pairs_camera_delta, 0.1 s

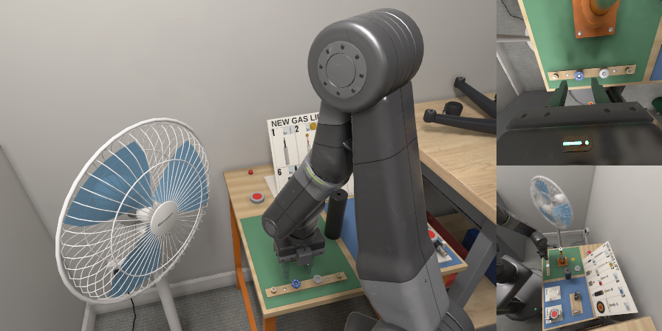R 122 262 824, 4 81 58, 97 -16 16, 46. Base. Camera 765, -3 -81 -58

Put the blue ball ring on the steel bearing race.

position x=+1 y=+22 z=+14 rotation rx=+0.1 ry=-0.1 rz=+0.1 | base forward=+0 left=+0 turn_left=+0.0
